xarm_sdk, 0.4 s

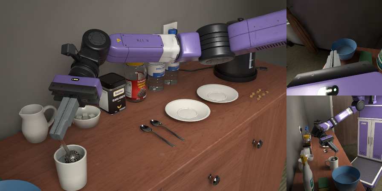R 1018 165 176, 21 88 -41, 97 -24 0, 1. Camera 835 764 573, 0 -89 -46, -100 0 0
arm.set_servo_cartesian([1018.4, 165.2, 176.4, -179.6, -65.5, 75.9])
arm.set_gripper_position(10)

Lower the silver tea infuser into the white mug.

arm.set_servo_cartesian([1019.0, 164.9, 139.6, -179.8, -65.1, 76.5])
arm.set_gripper_position(0)
